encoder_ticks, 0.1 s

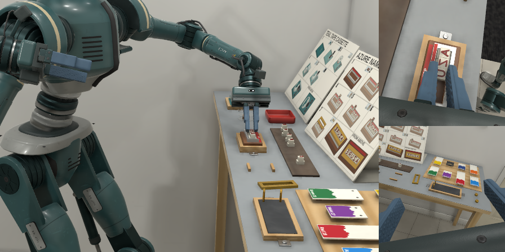R joints -9 32 73 142 -73 90 -38, 290 -345 315, 82 52 -24, 57 -72 39, 110. L joints 46 73 -60 105 -77 51 -47, 456 267 56, 27 -58 -77, -91 -42 0, 13. Torso joints 411. Base. Camera 930 -1292 554, -38 88 -29, 91 40 3
1951,2411,2879,3661,1221,3074,1619,110,2573,2874,1363,3244,1171,2625,1514,13,411,0,0,2048

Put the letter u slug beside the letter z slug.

1951,2411,2879,3661,1221,3074,1619,110,2573,2875,1363,3245,1170,2625,1514,26,411,0,0,2048
